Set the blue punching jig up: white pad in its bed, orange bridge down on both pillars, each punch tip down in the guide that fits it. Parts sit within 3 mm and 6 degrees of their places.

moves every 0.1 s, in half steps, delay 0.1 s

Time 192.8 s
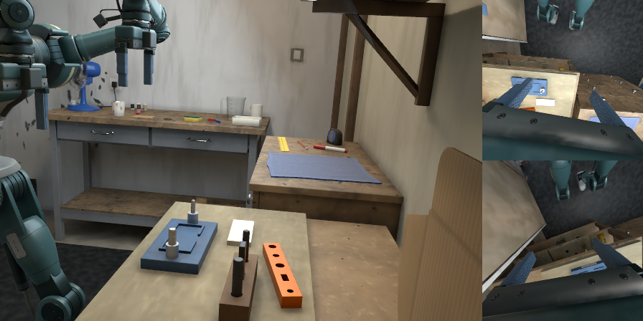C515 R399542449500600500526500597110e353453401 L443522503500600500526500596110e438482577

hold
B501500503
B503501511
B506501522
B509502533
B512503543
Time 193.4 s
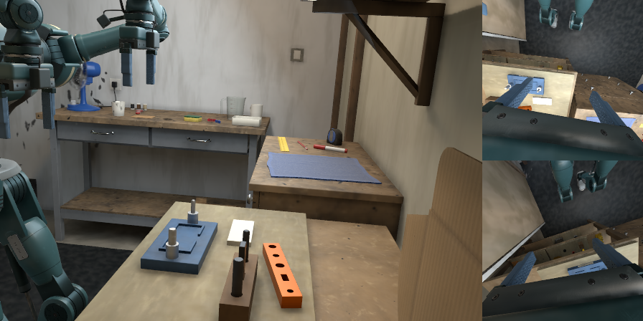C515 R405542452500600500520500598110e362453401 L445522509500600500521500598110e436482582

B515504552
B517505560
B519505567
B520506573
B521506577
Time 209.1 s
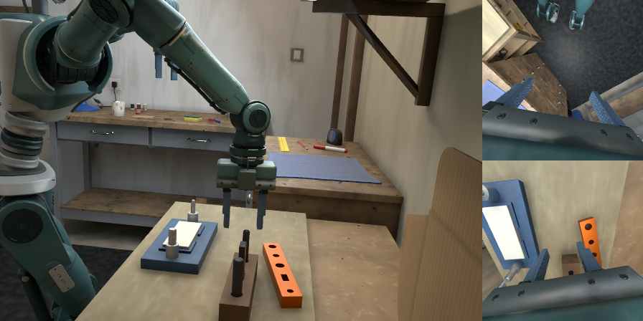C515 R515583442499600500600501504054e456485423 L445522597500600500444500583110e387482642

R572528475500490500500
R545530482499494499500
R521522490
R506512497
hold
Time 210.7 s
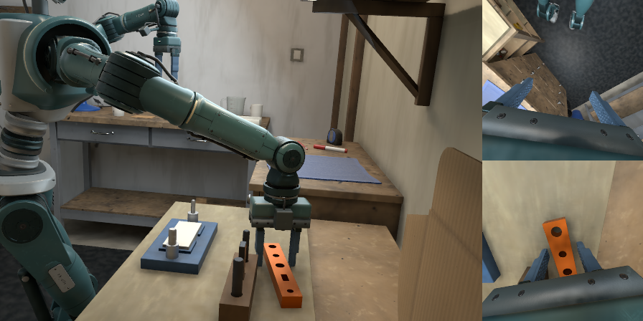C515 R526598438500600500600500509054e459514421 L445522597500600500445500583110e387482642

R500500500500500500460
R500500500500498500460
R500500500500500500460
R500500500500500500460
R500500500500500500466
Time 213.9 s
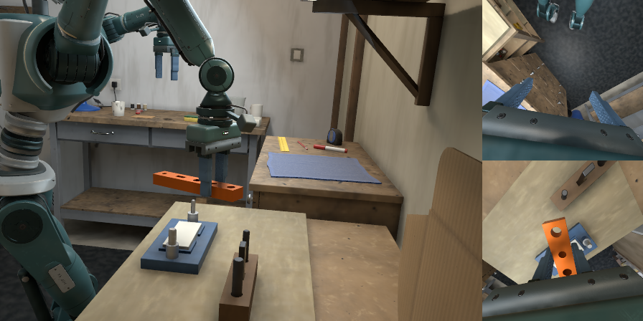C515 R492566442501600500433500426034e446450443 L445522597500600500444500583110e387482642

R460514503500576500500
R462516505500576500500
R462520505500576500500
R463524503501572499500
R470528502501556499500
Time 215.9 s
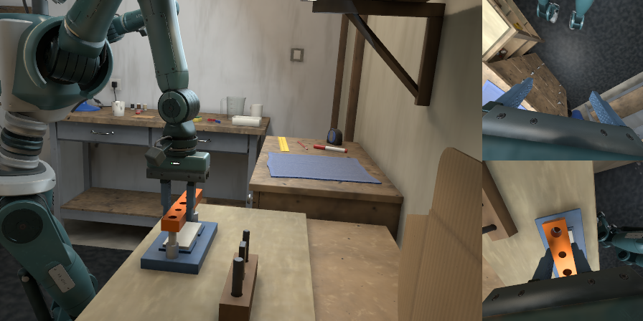C515 R477581444500600504401500513034e456454447 L445522597500600500444500583110e387482642

R500522500
R500526500
R500524500
R500516500
R500510500
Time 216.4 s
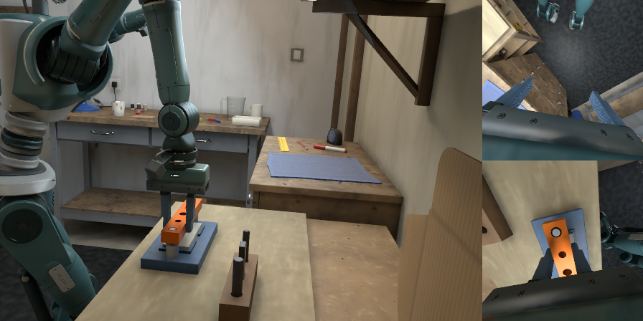C515 R477587444500600504401500513034e460459445 L445522597500600500444500583110e387482642

hold
hold
R500500500500500500512
hold
hold
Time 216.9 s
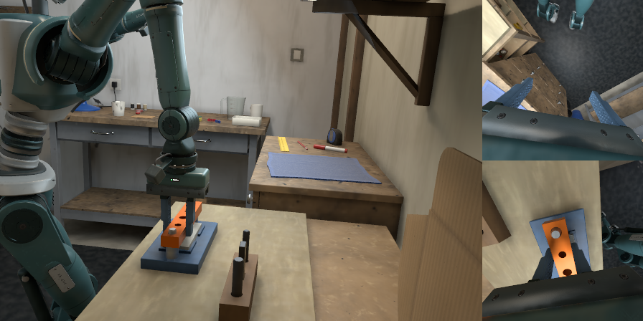C515 R477588444500600504401500513042e461459445 L445522597500600500444500583110e387482642

hold
R500496500
R500478500
R501454496500500500488
R511436477
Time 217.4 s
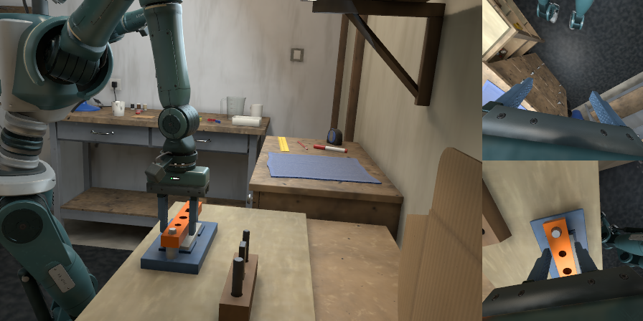C515 R477585444500600504401500513046e457455446 L445522597500600500444500583110e387482642

R525432454
R539442432
R548456416499500501500
R552470406e488520463
R554478404497500500500e498530459
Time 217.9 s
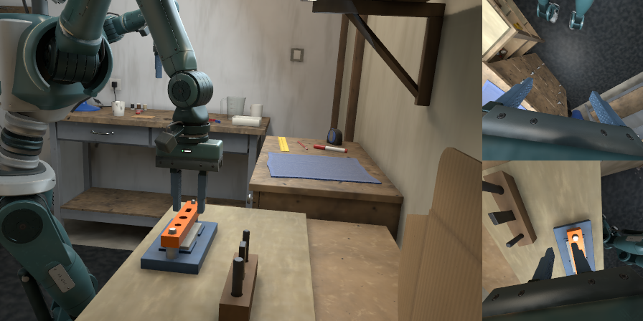C515 R487570428500600504401500513034e448453441 L445522597500600500444500583110e387482642

R554486404e508540460
R555492403497500500500e516548463
R555504406
R554514413497500500500
R540526436
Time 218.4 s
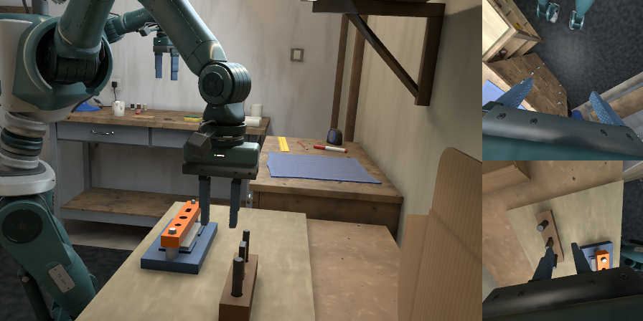C515 R502568402500600503401500513034e453467430 L445522597500600500444500583110e387482642

R525530460
R511522483
R506512494
R501504499
R500502500
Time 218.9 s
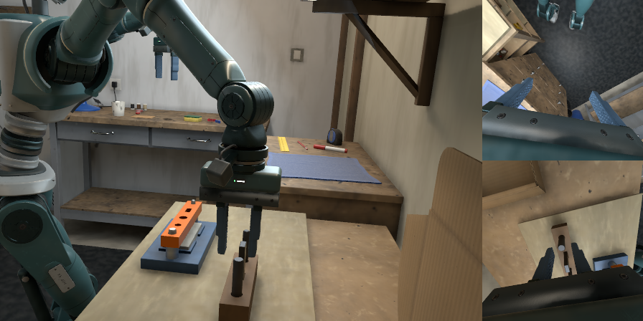C515 R506573395500600502401500513034e455474427 L445522597500600500444500583110e387482642

hold
hold
R503514503
R506530503
R504542501
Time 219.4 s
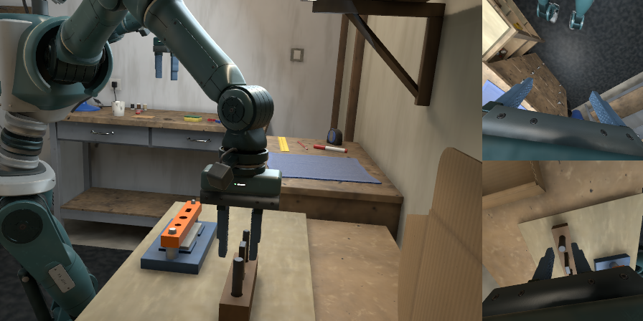C515 R507575395500600502401500513034e456475427 L445522597500600500444500583110e387482642

R501542501
R500536503
R500528500
R501518499
R500506500
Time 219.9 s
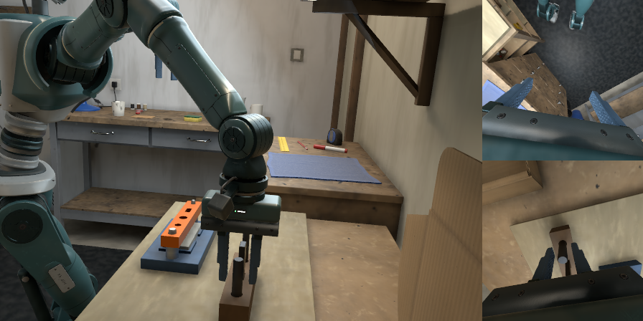C515 R507585396500600502401500513034e458482425 L445522597500600500445500583110e387482642

hold
R499498501500500500466
R500500500
hold
hold
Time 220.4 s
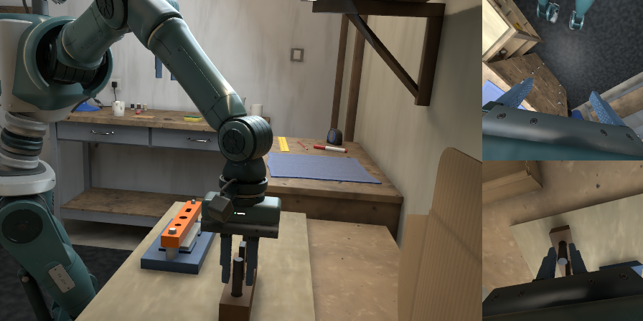C515 R507585396500600502401500513016e458482425 L445522597500600500444500583110e387482642

hold
hold
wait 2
R500478500
R500456500
R501440499
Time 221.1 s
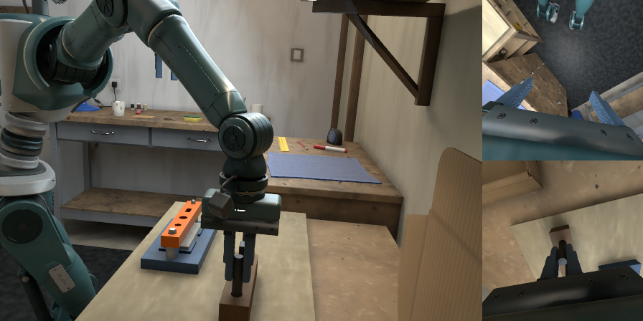C515 R507581396500600502401500513015e457479426 L445522597500600500444500583110e387482642

R500438500
R499436501
R496434504
R488428521
R477426547
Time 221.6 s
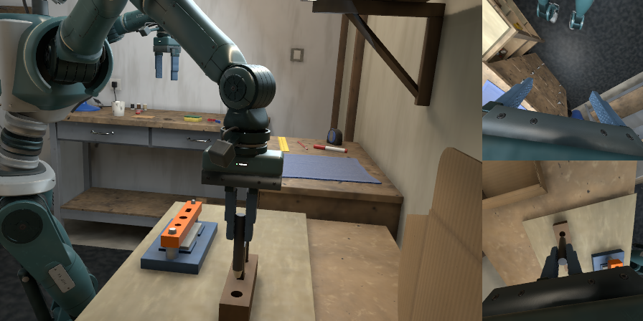C515 R506564397500600502401500513015e453467430 L445522597500600500444500583110e387482642

R467438571
R460456584
R456476591
R456488594503502500500
R456498597e459460527
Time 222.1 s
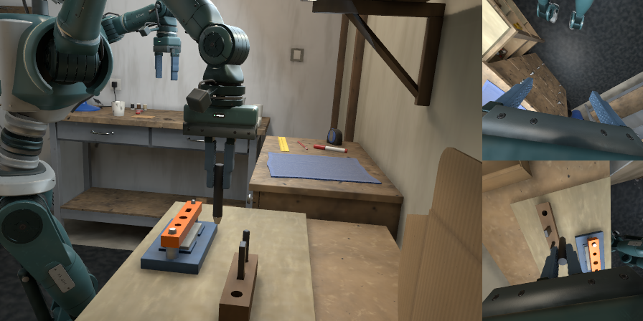C515 R496553417500600501401500513015e445451441 L445522597500600500444500583110e387482642

R456504597e451472505
R455512595e449486487
R455520595e456498479
R457528593e476504482
R462534583503500500500e497506489
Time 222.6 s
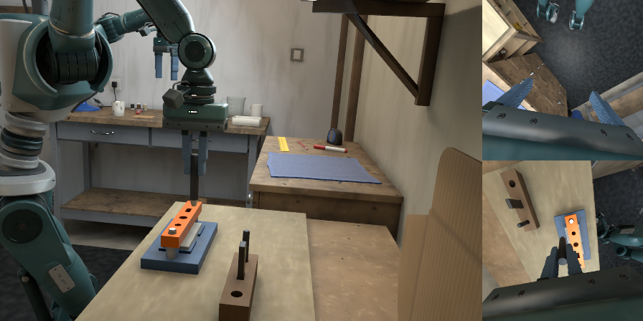C515 R483557444500600501401500513015e433445442 L445522597500600500444500583110e387482642

R473538560e514512488
R482536536e520516488
R493526516e515516487
R499512504e504512487
R500504500e498510487
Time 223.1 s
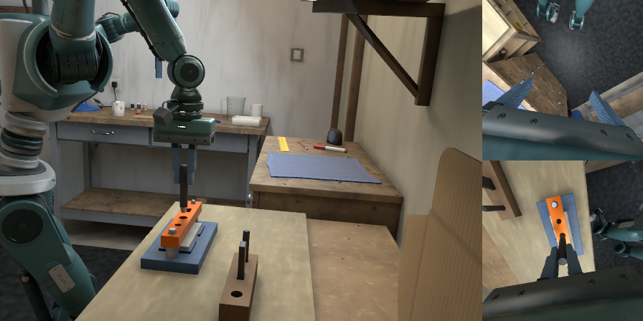C515 R478565453500600502401500513015e437448439 L445522597500600500445500583110e387482642

R500502500e497508489
Re498504493
hold
hold
R500506497e501506493
R499514496e504512487
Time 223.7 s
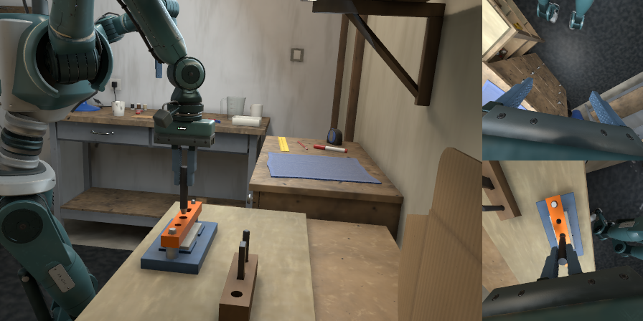C515 R478565453500600502401500513015e436449437 L445522597500600500444500583110e387482642

R499522496e510518484
R499530499e521518490
R499534501e530518498
R499536501
R500528500
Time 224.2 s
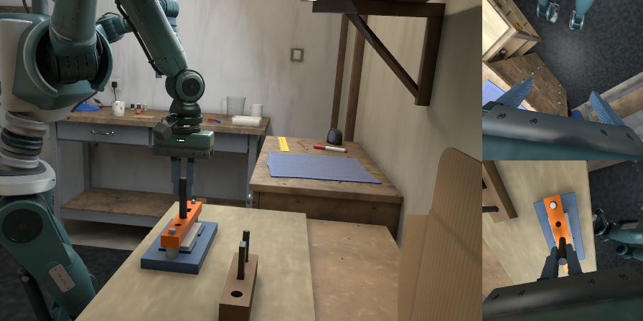C515 R478573452500600502401500513015e442454435 L445522597500600500444500583110e387482642

R500518500
hold
hold
R500502500500500500513
hold
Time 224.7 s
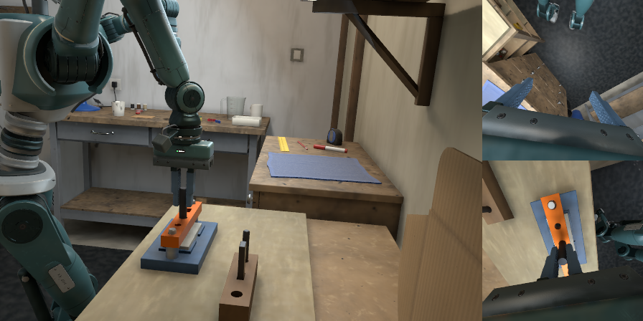C515 R478576453500600502401500513016e445455435 L445522597500600500444500583110e387482642

hold
hold
R500496500
R500476500
R500452497
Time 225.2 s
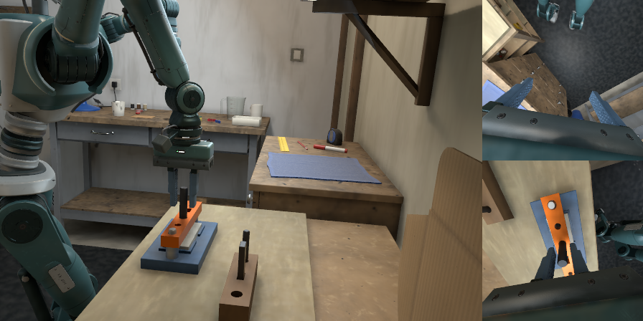C515 R478575453500600502401500513028e443455435 L445522597500600500444500583110e387482642

R504438493e438482487
R511438483e435500470
R532454453e453518462
R551472421e481528465
R562490404499500501500e507538467
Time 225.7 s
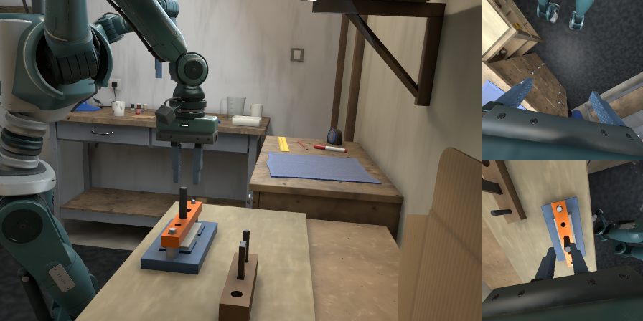C515 R483561445501600502401500513028e430455428 L445522597500600500444500583110e387482642

R565502404
R565514404
R564522406
R562532407
R558540414497500500500
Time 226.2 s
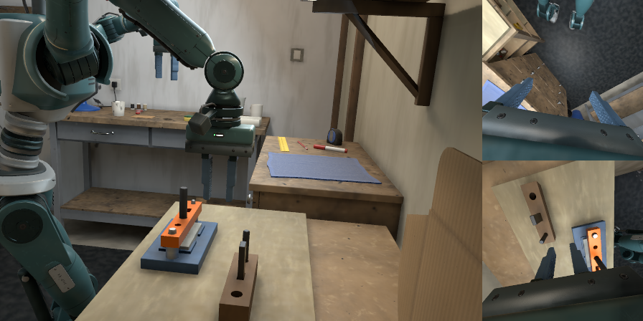C515 R501564420500600503401500513028e439469420 L445522597500600500445500583110e387482642

R543544439
R525542466
R510528484
R503514494
hold
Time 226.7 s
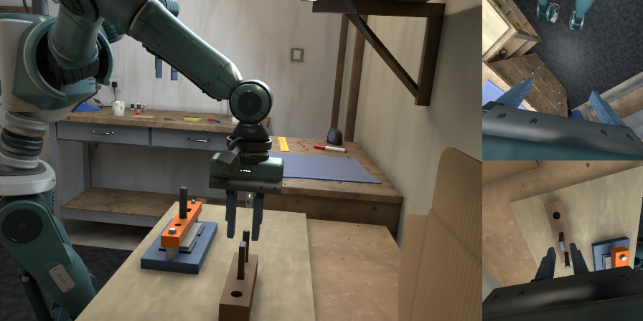C515 R509573409500600502401500513028e445479419 L445522597500600500444500583110e387482642

hold
hold
R501516501
R503530503
R503540503
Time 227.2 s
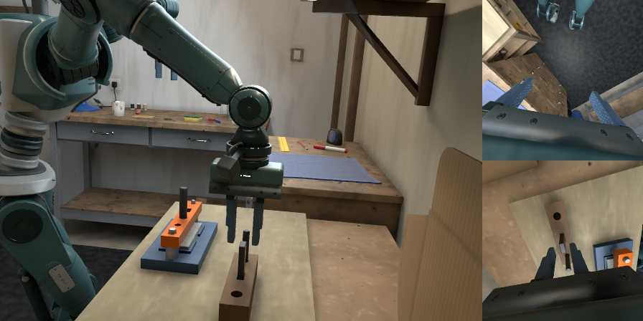C515 R509575409500600502401500513028e446479418 L445522597500600500444500583110e387482642

R501540501
R499536501
R500528500
R500516500
hold
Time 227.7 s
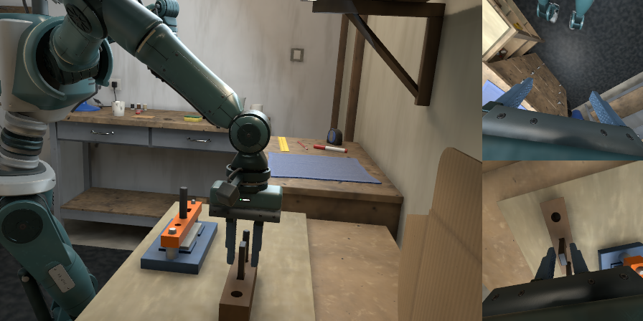C515 R509585410500600502401500513028e449485418 L445522597500600500445500583110e387482642

hold
R500500500500500500472
R500500500
hold
hold
hold
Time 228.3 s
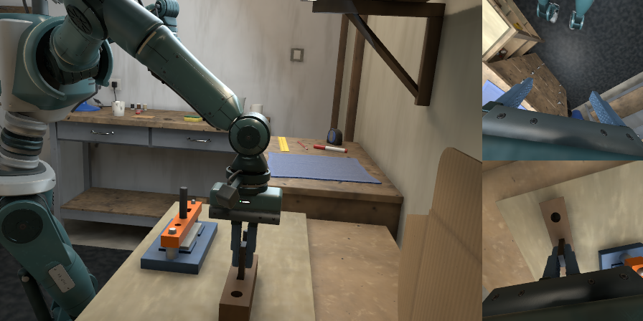C515 R509585410500600502401500513010e449485418 L445522597500600500444500583110e387482642

hold
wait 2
R500476500
R500452500
R500438500
R499438504
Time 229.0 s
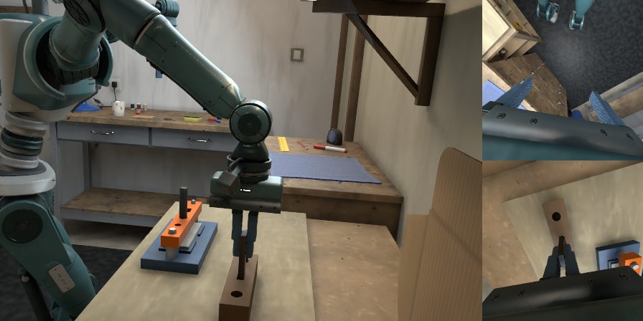C515 R509578410500600502401500513010e448482418 L445522597500600500444500583110e387482642

R490432521
R477426544
R466428564
R460436578
R457444584
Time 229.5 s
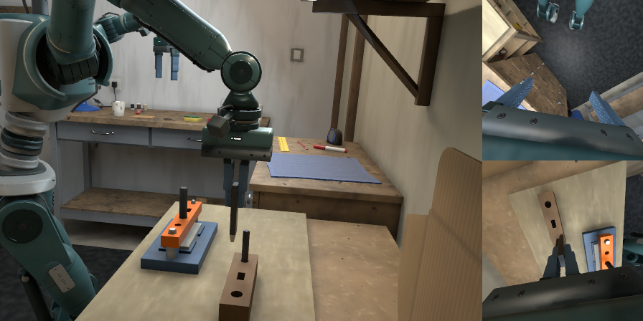C515 R502559422500600501401500513010e438465423 L445522597500600500444500583110e387482642

R455450587503500500500
R452456590e456458522
R450462594e453480505
R450472597e456504485
R450484597e466522472
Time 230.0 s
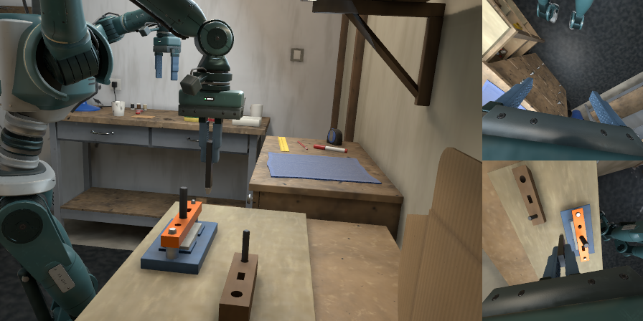C515 R489548446501600501401500513010e426456426 L445522597500600500444500583110e387482642

R453506594e488534469
R459530585e512526481
R473552557
R485564527
R494562509
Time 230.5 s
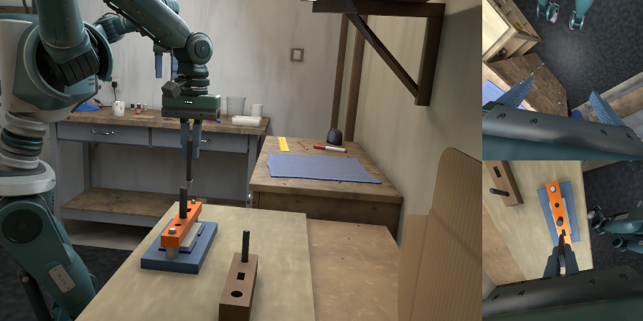C515 R480557463500600501401500513010e430461423 L445522597500600500444500583110e387482642

R499550501501500501500
R500530500
R500514500
R500504500
R500502500
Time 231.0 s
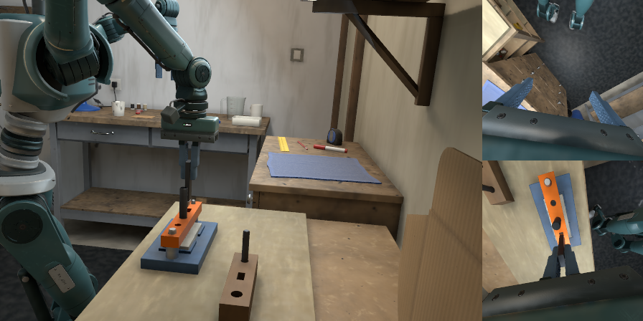C515 R479565463500600502401500513010e435464423 L445522597500600500444500583110e387482642

hold
hold
hold
R501504501
R503512500
R503518500
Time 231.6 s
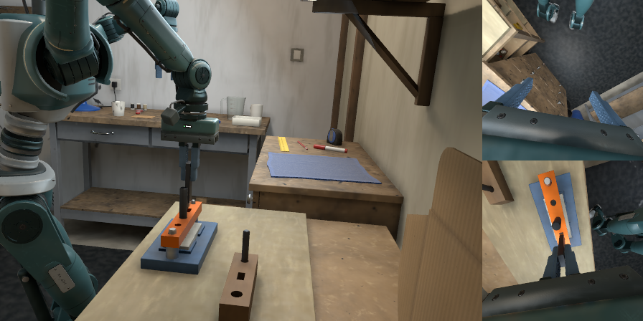C515 R480566463500600502401500513010e436464423 L445522597500600500444500583110e387482642

R500520500
R499516499
R499512499500498500500
R500506500
R500502503
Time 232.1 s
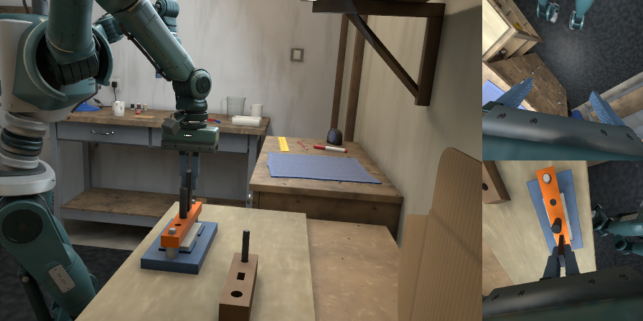C515 R480570463500600502401500512010e438466423 L445522597500600500444500583110e387482642

R500500506
R500502506
R499504501
R500506497
hold
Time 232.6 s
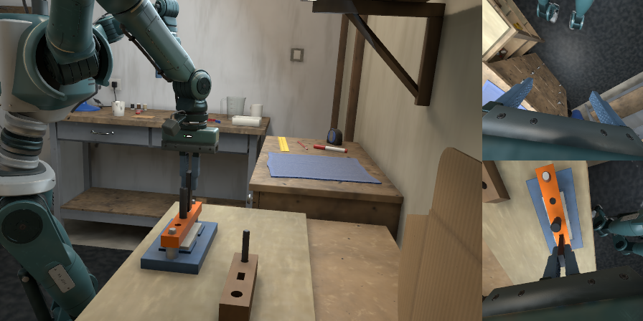C515 R480570464500600502401500512010e439466423 L445522597500600500444500583110e387482642

hold
R500504497
R500502497
hold
R500500500
hold
R500500503
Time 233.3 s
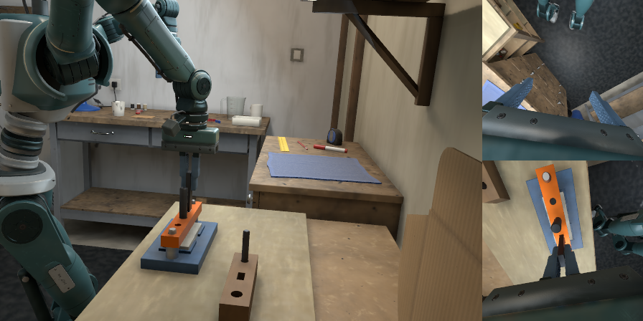C515 R480570464500600502401500512010e439466423 L445522597500600500444500583110e387482642

R500500506
hold
hold
R500502500
R500502497
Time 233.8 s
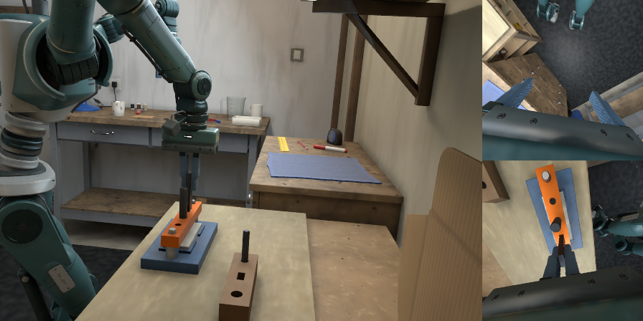C515 R480571464500600501401500512010e440467423 L445522597500600500444500583110e387482642

R500502494
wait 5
R499500499
hold
hold
R500500497
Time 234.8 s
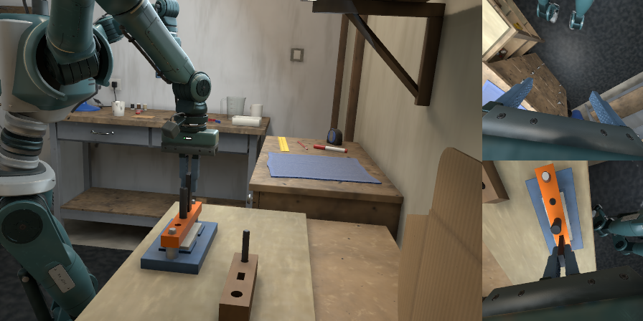C515 R480571464500600502401500512010e439467423 L445522597500600500444500583110e387482642

hold
hold
R499512499
R499522499
R500524497
